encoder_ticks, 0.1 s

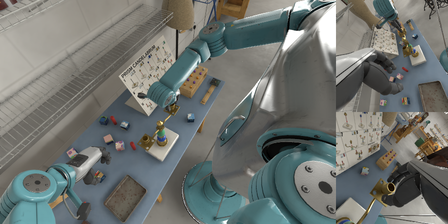R joints 67 -1 -98 77 60 -115 168, 386 -44 251, 0 -1 -100, 6 -100 1, 35, tips 15 22 124, 24 72 125, 6 72 125. L joints 88 77 -101 101 119 -53 -60, 401 340 363, 0 0 -100, -33 94 0, 40, tips 15 -19 124, 24 -74 126, 6 -74 125. Torso joints 498. Base. Camera 145 347 875, 31 -46 -83, -85 -52 -3
2813,2032,938,2926,2731,738,3960,35,15,22,124,24,72,125,6,72,125,3047,2925,900,3197,3402,1439,1360,40,15,-19,124,24,-74,126,6,-74,125,498,0,0,2048

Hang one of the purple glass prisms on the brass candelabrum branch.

2859,2074,854,3068,2662,806,3814,36,15,22,124,24,72,126,6,72,125,3047,2925,900,3198,3401,1440,1361,40,15,-20,124,24,-74,126,6,-73,125,498,0,0,2048
